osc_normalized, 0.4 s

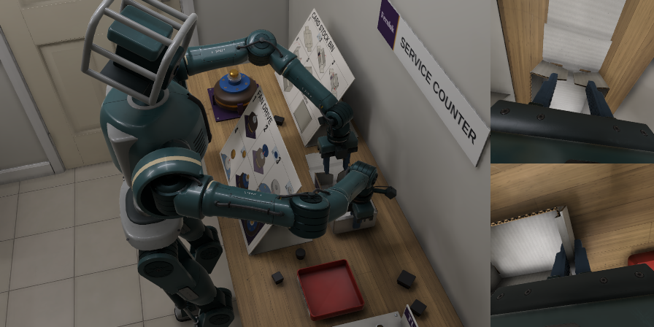R 534 -182 900, 1 -1 -100, 0 -100 1, 10. L 535 5 933, 1 -7 -100, 100 0 1, 49. Base. Camera 103 -1014 2153, 10 67 -74, 98 -20 -5

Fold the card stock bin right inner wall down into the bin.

[0.003, 0.003, -0.046, 0.000, 0.000, 0.000, 0.84, 0.000, 0.000, 0.000, 0.000, 0.000, 0.000, 0.06, 0.000, 0.000, 0.000]
